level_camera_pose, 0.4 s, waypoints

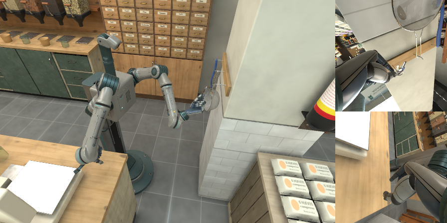R -364 892 557, 31 94 15, -65 10 76, 17, tips 15 22 122, 15 72 123, 6 37 87, -8 32 78, -18 32 70. L 209 668 849, 26 -88 39, -96 -28 1, 0, tips 17 -48 122, 16 -61 122, 6 -36 76, -8 -29 64, -17 -31 57. Camera 1897, 1 68 73, 100 -2 0
R409723389531594515435510576017t500500500i500500500m500500500r500500500l500500500 L552667462526412539404472501000t500500500i500500500m500500500r500500500l500500500

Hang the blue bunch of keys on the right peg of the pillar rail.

Rm500500499 L555665464522415547404473496000t497490495i501509498m500501498r499500500l500500501
